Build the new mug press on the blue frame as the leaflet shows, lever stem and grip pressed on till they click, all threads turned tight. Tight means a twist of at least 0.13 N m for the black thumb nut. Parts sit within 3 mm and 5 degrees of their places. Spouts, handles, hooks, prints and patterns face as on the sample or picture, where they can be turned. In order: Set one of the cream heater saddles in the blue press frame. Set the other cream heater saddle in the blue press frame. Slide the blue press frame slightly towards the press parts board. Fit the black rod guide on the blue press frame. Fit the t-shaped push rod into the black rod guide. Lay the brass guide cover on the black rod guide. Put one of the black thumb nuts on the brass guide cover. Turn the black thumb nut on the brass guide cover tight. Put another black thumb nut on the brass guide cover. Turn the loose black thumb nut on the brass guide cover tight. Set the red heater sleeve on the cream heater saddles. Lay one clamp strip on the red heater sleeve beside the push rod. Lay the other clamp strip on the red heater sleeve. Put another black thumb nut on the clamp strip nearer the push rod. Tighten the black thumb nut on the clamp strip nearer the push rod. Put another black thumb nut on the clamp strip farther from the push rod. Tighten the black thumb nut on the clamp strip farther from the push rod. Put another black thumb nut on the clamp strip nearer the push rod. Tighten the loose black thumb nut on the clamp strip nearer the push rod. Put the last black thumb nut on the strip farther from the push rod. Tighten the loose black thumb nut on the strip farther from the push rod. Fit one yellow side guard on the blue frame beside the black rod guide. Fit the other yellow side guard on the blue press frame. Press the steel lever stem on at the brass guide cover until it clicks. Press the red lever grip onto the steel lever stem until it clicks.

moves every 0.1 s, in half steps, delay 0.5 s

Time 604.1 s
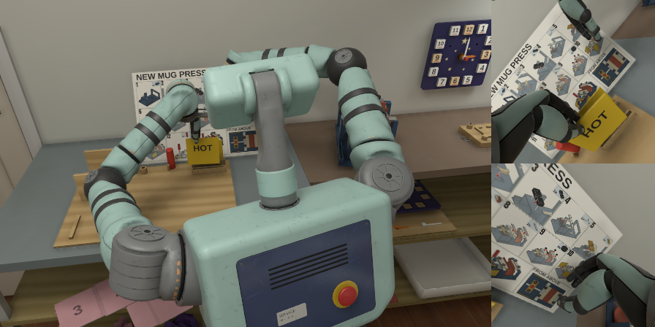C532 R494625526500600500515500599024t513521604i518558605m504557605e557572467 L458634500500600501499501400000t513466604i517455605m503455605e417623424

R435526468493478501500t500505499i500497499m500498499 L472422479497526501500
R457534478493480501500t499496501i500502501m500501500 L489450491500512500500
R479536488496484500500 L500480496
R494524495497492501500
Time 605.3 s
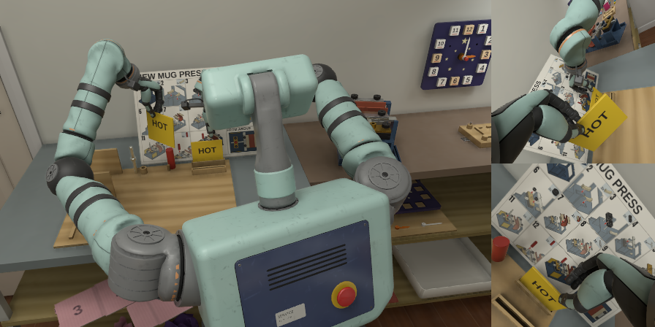C532 R469638515501599490487510599018t512524604i518555605m504554605e541582468 L436607487500600500442501419000t513466604i518455605m503455605e405610416

L503496497
hold
hold
R503514497498502499500
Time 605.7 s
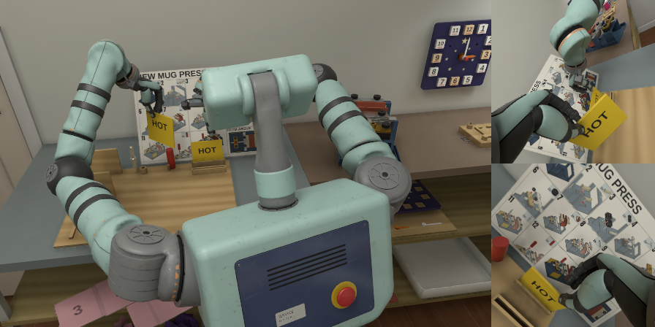C532 R469638515501599490487510599018t512524604i518555605m504554605e541582468 L436607487500600500442500419000t513466604i519455605m503455605e405610416

R503530499496502498500
R503532499496502498500
R503528497
R502514496
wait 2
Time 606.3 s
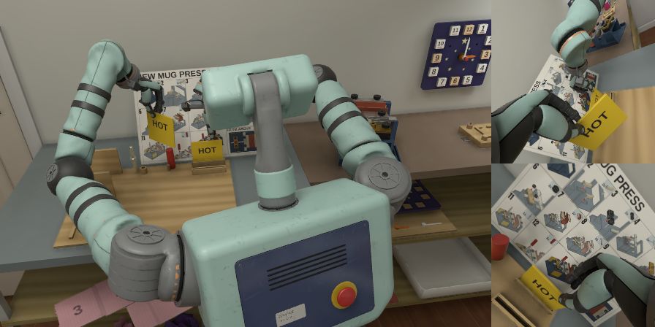C532 R469640515501599489488511599018t512524604i518555605m504554605e541582468 L436607487500600500442500419000t513466604i519455605m503455605e405610416

hold
Rt500503500i500497500m500498500
Rt500505500i500495500m500496500
Rt500505500i500495500
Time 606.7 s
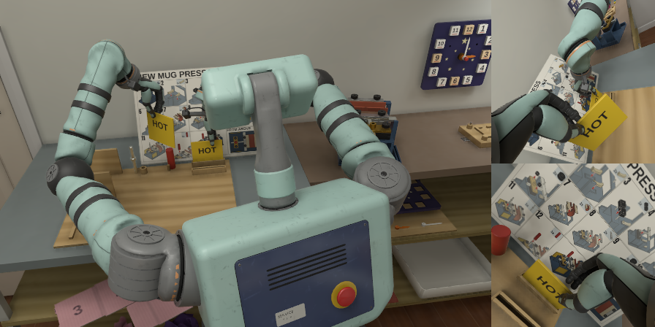C532 R469646515502599488489512599018t512524604i518555605m504554605e540585469 L436607487500600500442500419000t513466604i519455605m503455605e405610416

Rt500505500i500495500m500496500
Rt500505500i500495500m500496500
Ri500495500m500496500
Rt500505500i500494500m500496500
Rt500500499i500495500m500496500
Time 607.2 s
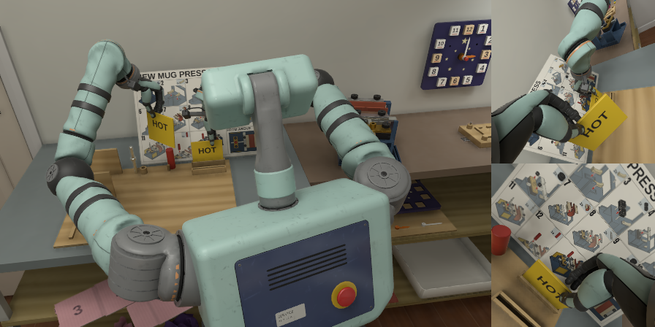C532 R469646515502599488489512599012t513527604i518552605m504552605e540586469 L436607487500600500442500419000t513466604i519455605m503455605e405610416

Ri500499499m500496500
Rt500505499i500496499m499500500
Rt501512497i499493498m500500499
Rt502519494i499491496m500499498
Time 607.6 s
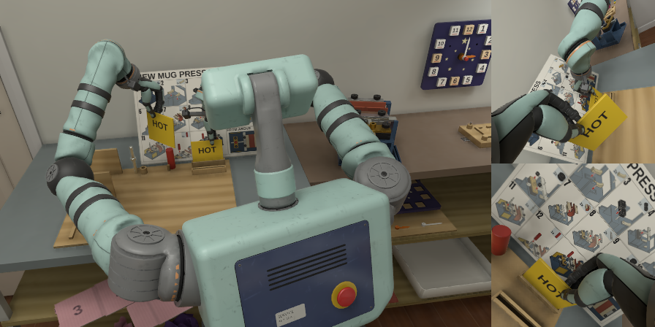C532 R469646515502599488489512599003t513531605i518546606m504547605e540586469 L436607487500600500442500419000t513466604i519455605m503455605e405610416

Rt502519493i499490496m500496498
Rt502517494i499488495
hold
hold
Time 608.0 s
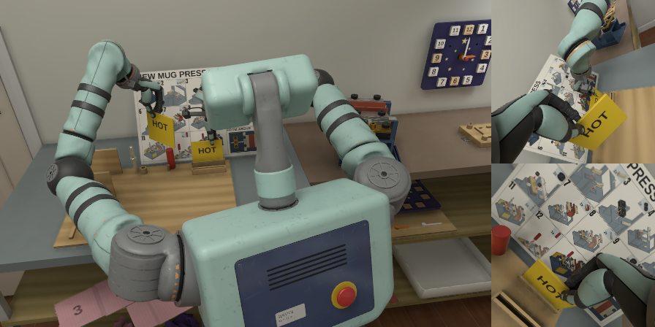C532 R469646515502599488489512599001t512530605i518543606m504545605e540586469 L436607487500600500442500419000t513466604i519455605m503455605e405610416

R503474499
R503450497
R510426492502510501500
R521410488504520500500
R534412478506534501500
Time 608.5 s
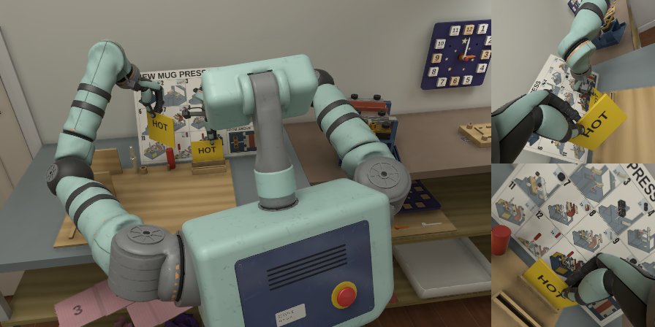C532 R469645515502599488489512599000t513533605i518544606m503545605e540586469 L436607487500600500442500419000t513466604i519455605m503455605e405610416

R547428469507548499500
R553442465508554497500 Lt501486494i498510496m501505498
R558450465508556497500 L506498496500504500500
R564452461508556497500 L527496490500522500500
